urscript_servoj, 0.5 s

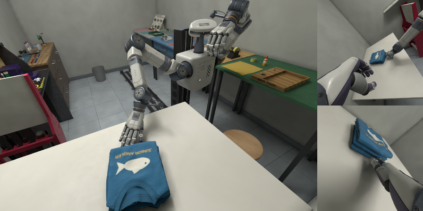R joints 30 137 -66 114 63 -28 76, 279 -699 785, 4 -15 -99, 58 -80 14, 29, tips 55 104 75, 27 144 96, 4 153 103, -18 145 97, -40 121 88. L joints 148 -14 -101 53 -19 55 165, 370 -306 1143, 5 -25 -97, -13 96 -25, 22, tips 15 -28 124, 21 -66 125, 4 -65 125, -13 -67 121, -28 -68 109. Torso joints 430. Base. Camera 777 -917 1362, -66 48 -58, 61 79 -5
servoj([0.5266, 2.3842, -1.1600, 1.9908, 1.1016, -0.4854, 1.3320]) # right
rq_move(177) # right
set_thumb([0.055, 0.104, 0.075]) # right
set_index([0.027, 0.144, 0.096]) # right
set_middle([0.004, 0.153, 0.103]) # right
set_ring([-0.018, 0.145, 0.097]) # right
set_little([-0.040, 0.121, 0.088]) # right
servoj([2.5817, -0.2378, -1.7549, 0.9221, -0.3275, 0.9570, 2.8756]) # left
rq_move(196) # left
set_thumb([0.015, -0.028, 0.124]) # left
set_index([0.021, -0.066, 0.125]) # left
set_middle([0.004, -0.065, 0.125]) # left
set_ring([-0.013, -0.067, 0.121]) # left
set_little([-0.028, -0.068, 0.109]) # left
set_torso([0.430])
set_base([0.000, 0.000, 0.0000])

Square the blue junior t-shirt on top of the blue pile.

servoj([0.5232, 2.3833, -1.1608, 1.9871, 1.1090, -0.4805, 1.3242]) # right
set_thumb([0.056, 0.104, 0.075]) # right
set_index([0.027, 0.143, 0.097]) # right
set_middle([0.005, 0.154, 0.101]) # right
set_ring([-0.018, 0.144, 0.098]) # right
set_little([-0.040, 0.123, 0.085]) # right
servoj([2.5812, -0.2387, -1.7550, 0.9206, -0.3274, 0.9578, 2.8753]) # left
rq_move(194) # left
set_thumb([0.015, -0.027, 0.124]) # left
set_index([0.021, -0.066, 0.126]) # left
set_middle([0.004, -0.066, 0.125]) # left
set_little([-0.028, -0.067, 0.109]) # left
set_base([0.000, 0.000, -0.0002])
